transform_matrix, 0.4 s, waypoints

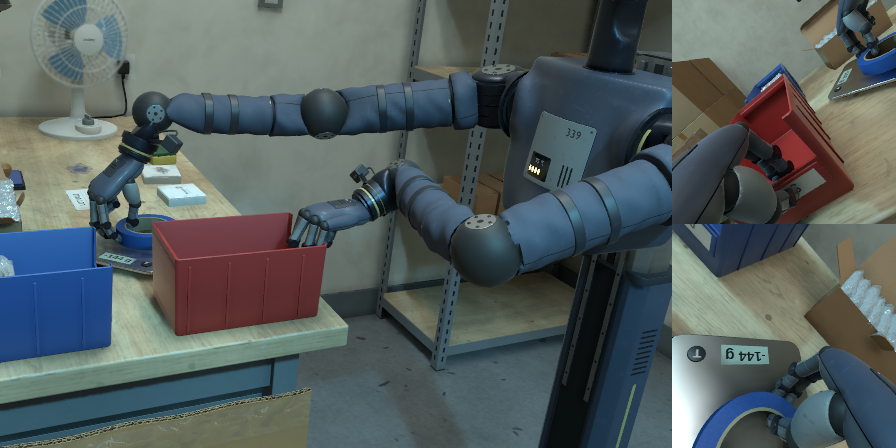R 727 -396 37, -19 -4 -98, 96 20 -20, 11, tips 16 34 124, 24 60 125, 7 60 125, -10 43 56, -22 41 51. L 486 -155 59, 41 1 -91, -91 -1 -41, 0, tips 15 -37 124, 23 -52 125, 6 -52 125, -10 -43 56, -22 -42 51. Camera 966 839 546, -45 -82 -35, -89 44 10
right matrix: -0.209 0.959 -0.190 0.727 0.978 0.205 -0.044 -0.396 -0.003 -0.195 -0.981 0.037; gripper: 0.011; thumb: 0.016 0.034 0.124; index: 0.024 0.060 0.125; middle: 0.007 0.060 0.125; ring: -0.010 0.043 0.056; little: -0.022 0.041 0.051
left matrix: 0.014 -0.914 0.406 0.486 -1.000 -0.011 0.010 -0.155 -0.005 -0.406 -0.914 0.059; gripper: 0.000; thumb: 0.015 -0.037 0.124; index: 0.023 -0.052 0.125; middle: 0.006 -0.052 0.125; ring: -0.010 -0.043 0.056; little: -0.022 -0.042 0.051

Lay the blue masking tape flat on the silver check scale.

right matrix: -0.209 0.959 -0.192 0.727 0.978 0.204 -0.044 -0.396 -0.003 -0.197 -0.980 0.037; gripper: 0.014; thumb: 0.016 0.031 0.124; index: 0.023 0.062 0.125; middle: 0.007 0.062 0.125; ring: -0.011 0.043 0.056; little: -0.021 0.041 0.051
left matrix: 0.014 -0.913 0.407 0.486 -1.000 -0.011 0.010 -0.155 -0.005 -0.407 -0.913 0.059; gripper: 0.003; thumb: 0.015 -0.035 0.124; index: 0.023 -0.054 0.126; middle: 0.006 -0.055 0.125; little: -0.021 -0.042 0.051
